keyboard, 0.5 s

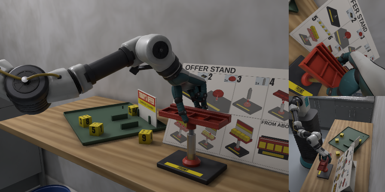R 127 261 798, 25 94 -22, 65 0 76, 66, tips 15 7 124, 24 88 125, 7 88 125, -10 42 56, -22 41 51. Base. Camera 424, -1 25 97, 100 4 0

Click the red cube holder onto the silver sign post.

> f9 x15
